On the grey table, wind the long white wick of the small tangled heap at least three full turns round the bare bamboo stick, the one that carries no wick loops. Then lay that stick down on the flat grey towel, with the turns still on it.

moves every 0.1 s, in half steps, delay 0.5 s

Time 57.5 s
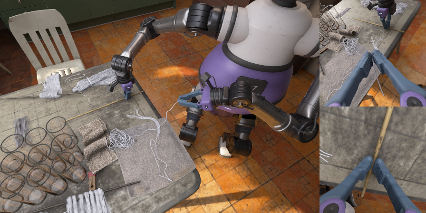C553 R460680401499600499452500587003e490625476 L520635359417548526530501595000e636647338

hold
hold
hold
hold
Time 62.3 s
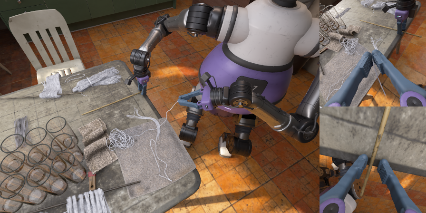C553 R479680412500600499452501587024e509628486 L521635359417548526530501595000e636647338

R518494516468500482500e576528486
R517494514473500486500e557516489
R514496512479500488500
R507498507487500494500
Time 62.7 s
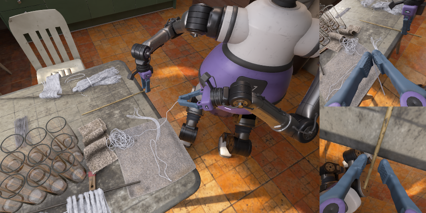C553 R485679415511597480453522585024e528634489 L520635359417548526530501595000e636647338

hold
hold
hold
hold
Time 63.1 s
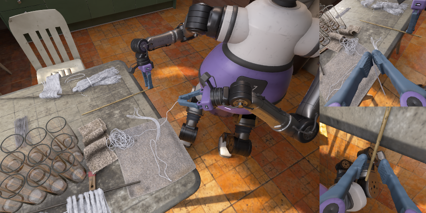C553 R489677418522589461457545578024e541638487 L520635359417548526530501595000e636647338

hold
hold
hold
hold
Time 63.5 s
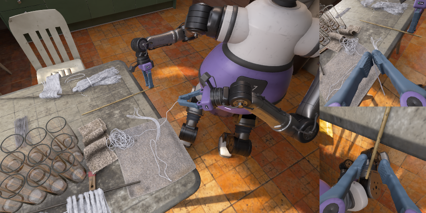C553 R489677419522588459457547577024e542637487 L520635359417548526530501595000e636647338

hold
hold
hold
hold
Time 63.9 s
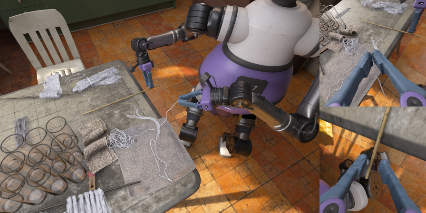C553 R489677419522588459457547577024e542637487 L520635359417548526530501595000e636647338

hold
hold
hold
hold
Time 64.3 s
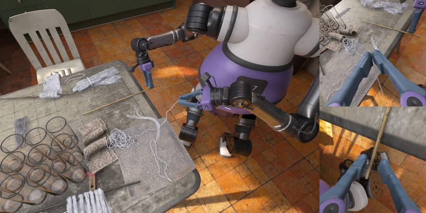C553 R489677419522588459457547577024e542637487 L520635359417548526530501595000e636647338

hold
hold
hold
hold
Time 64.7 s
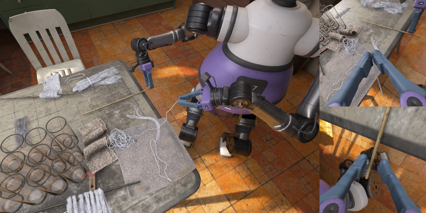C553 R489677419522588459457547577024e542637487 L520635359417548526530501595000e636647338

hold
hold
hold
hold
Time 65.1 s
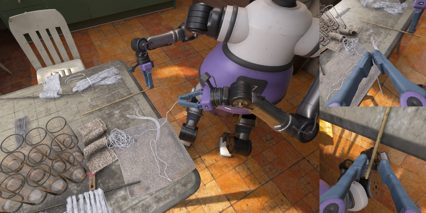C553 R489677419522588459457547577024e542637487 L520635359417548526530501595000e636647338

hold
hold
hold
hold
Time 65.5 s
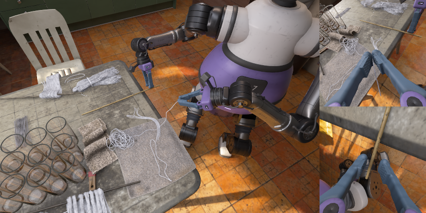C553 R489677419522588459457547577024e542637487 L520635359417548526530501595000e636647338

hold
hold
hold
hold
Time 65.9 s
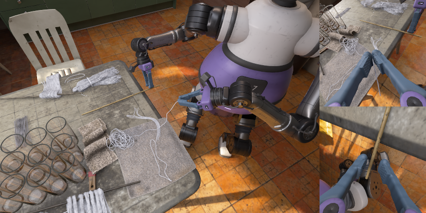C553 R489677419522588459457547577024e542637487 L520635359417548526530501595000e636647338

hold
hold
hold
hold
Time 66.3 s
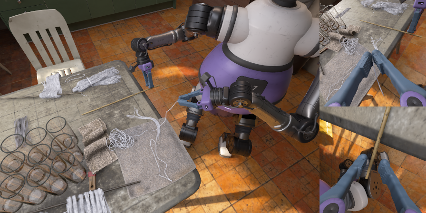C553 R489677419522588459457547577024e542637487 L520635359417548526530501595000e636647338

hold
hold
hold
hold
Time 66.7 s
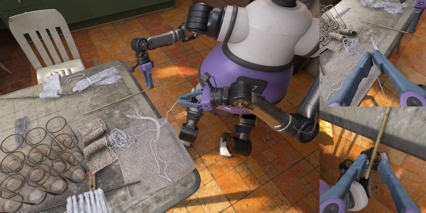C553 R489677419522588459457547577024e542637487 L520635359417548526530501595000e636647338

hold
hold
hold
hold
